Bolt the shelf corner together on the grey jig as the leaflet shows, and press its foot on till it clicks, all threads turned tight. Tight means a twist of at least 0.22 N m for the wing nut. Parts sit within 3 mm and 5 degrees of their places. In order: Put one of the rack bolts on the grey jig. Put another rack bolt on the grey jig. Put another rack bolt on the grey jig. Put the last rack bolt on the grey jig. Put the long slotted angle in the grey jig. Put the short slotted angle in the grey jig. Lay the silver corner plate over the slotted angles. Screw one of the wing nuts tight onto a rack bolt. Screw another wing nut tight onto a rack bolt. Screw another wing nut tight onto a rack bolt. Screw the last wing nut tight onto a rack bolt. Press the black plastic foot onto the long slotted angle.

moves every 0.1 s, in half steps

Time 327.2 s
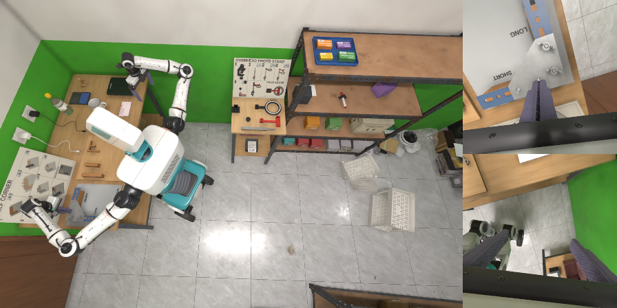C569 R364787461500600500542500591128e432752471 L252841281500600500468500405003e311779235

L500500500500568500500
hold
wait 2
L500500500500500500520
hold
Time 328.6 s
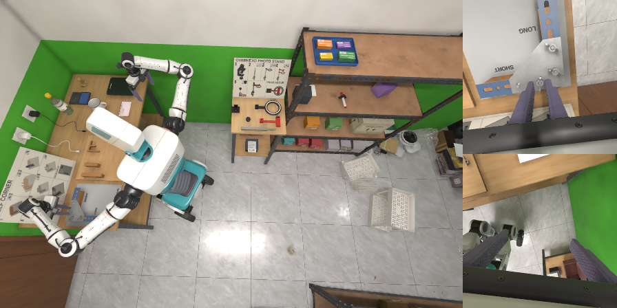C569 R364787461500600500542500591128e432752471 L252838281500600500506500400023e311779235

L500500500500386500500
L500500500500386500500
L500500500500384500500e500498500
L500500500500384500500
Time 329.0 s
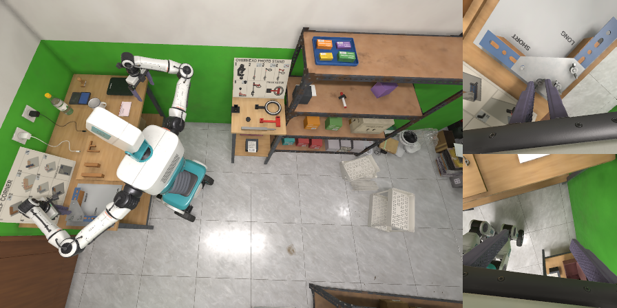C569 R364787461500600500542500591128e432752471 L252838281500600500580500441023e311779235

L500500500500386500500
L500500500500386500500
L500500500500386500500e499494498
L500500500500386500500
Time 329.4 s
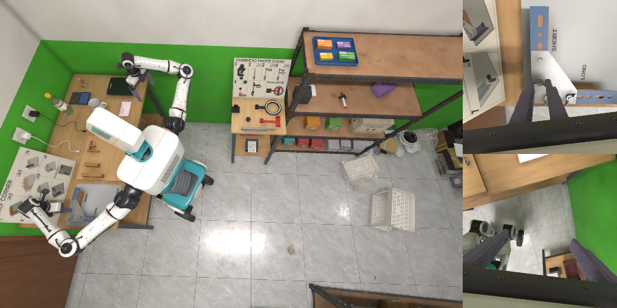C569 R364787461500600500542500591128e432752471 L252838281500600500597500523023e311779235

L500500500500384500500
L500504500500384500500
L500510500500412500500
L500516500500458500500
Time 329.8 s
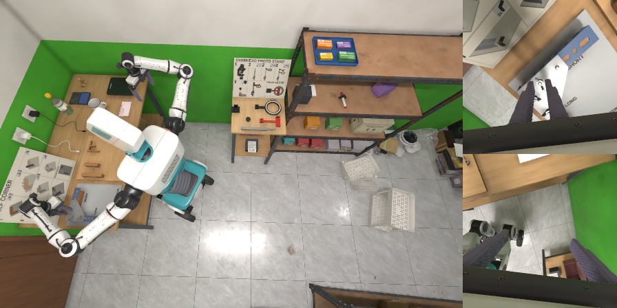C569 R364787461500600500542500591128e432752471 L252839281500600500558500582023e311780235

L500514500500490500477
hold
hold
L500500500502500499500
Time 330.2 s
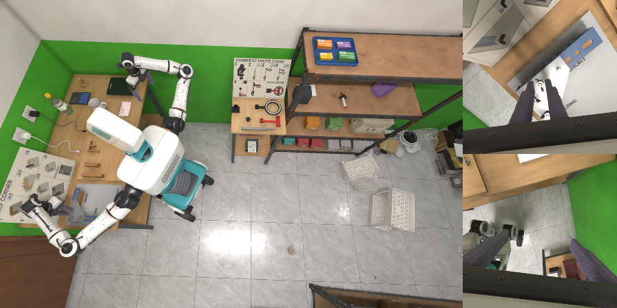C569 R364787461500600500542500591128e432752471 L252841281500600500557500582012e311780235

hold
hold
L500500500498518501500
L500500500498550501500
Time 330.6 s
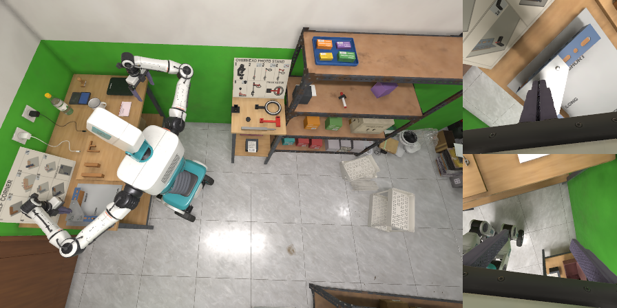C569 R364787461500600500542500591128e432752471 L252841281500600500565500576003e311780235

L500500500500572500500
L500500500500578500500
L500500500500578500500
L500500500500578500500e500496500
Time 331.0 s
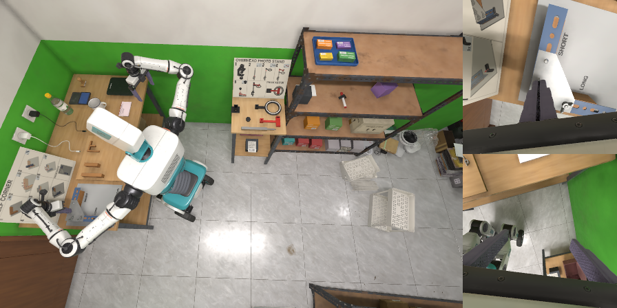C569 R364787461500600500542500591128e432752471 L252841281500600500596500528003e311780235

L500500500500576500500
L500500500500570500500
L500500500500564500500
L500500500500562500500
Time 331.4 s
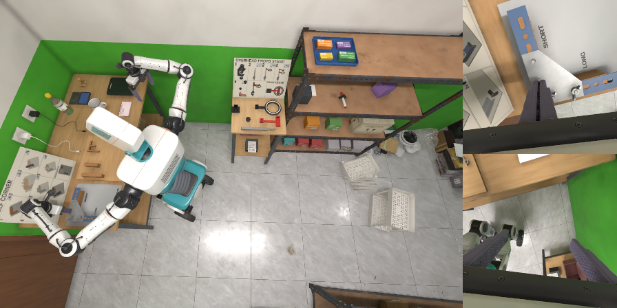C569 R364787461500600500542500591128e432752471 L252841281500600500597500478003e311780235

L500500500500564500500
L500500500500564500500
L500500500500550500500
L500500500500526500500
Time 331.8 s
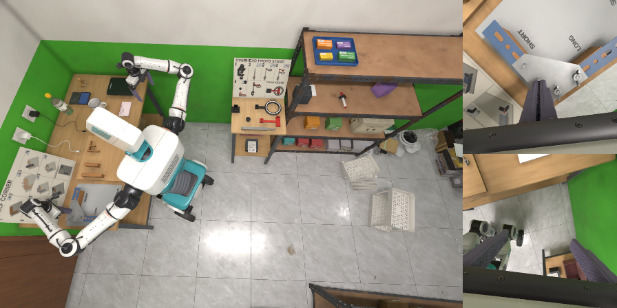C569 R364787461500600500542500591128e432752471 L252841281500600500583500444003e311780235

hold
hold
L500500500500504500520
hold
hold
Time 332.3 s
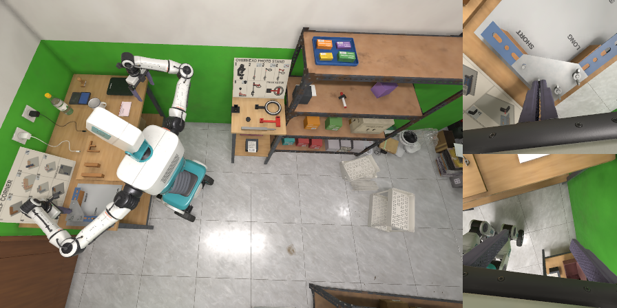C569 R364787461500600500542500591128e432752471 L252841281500600500582500442015e311780235

hold
hold
hold
hold
L501494502
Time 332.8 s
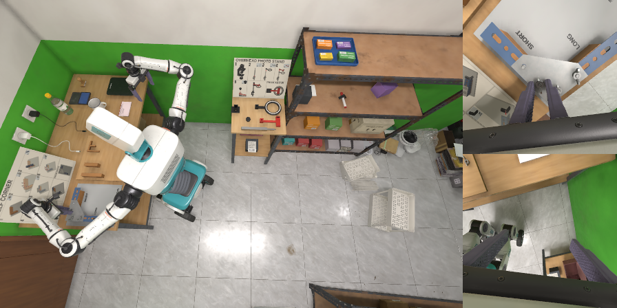C569 R364787461500600500542500591128e432752471 L252841281500600500581500441023e311780235

L501486504500498500500
L506478518500492500500e494488505
L512476539500482500500
L518480564500468500500
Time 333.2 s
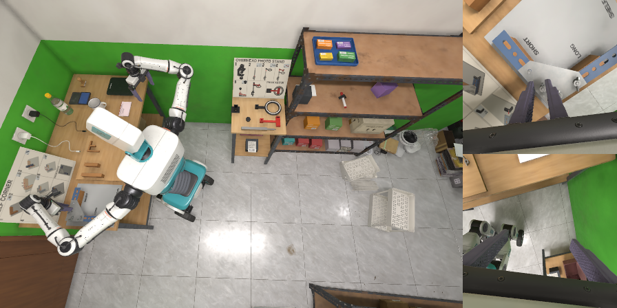C569 R364787461500600500542500591128e432752471 L254836288500600500587500450023e310779237

L526488583500458500500
L530494595500454500500
L530498603500450500500
L532500604500448500500
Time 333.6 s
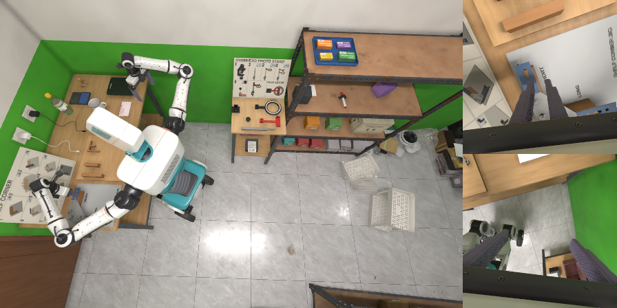C569 R364787461500600500542500591128e432752471 L261835309500600500599500484023e303780246

L532502604500448500500
L532502604502448499500e465502569
L532500604502448499500e467496575
L532498604502448499500
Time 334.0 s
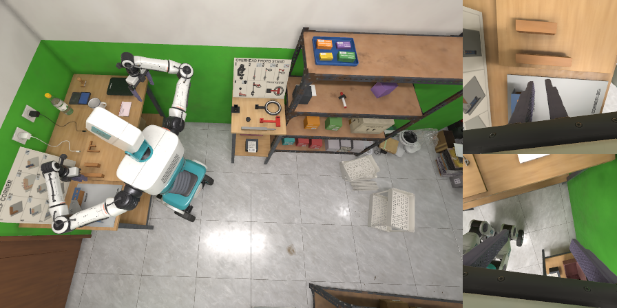C569 R364787461500600500542500591128e432752471 L267835332500600500597500523023e295780261

L532500604502448499500
L532500604500448500500
L532500604501448502500
L532500604501448502500
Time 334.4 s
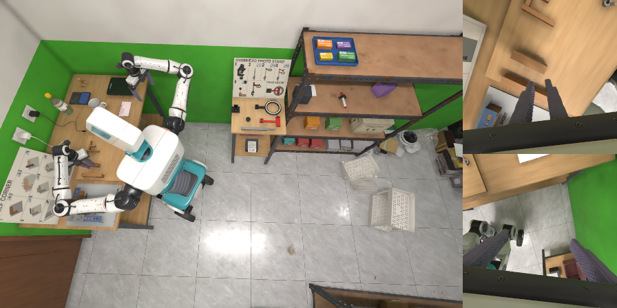C569 R364787461500600500542500591128e432752471 L274835355500600499581500559023e290781281

L532500604502448499500e497496592
L532500604502448499500e503488593
L532500604501448502500e511494597
L532498604501448502500e519498601
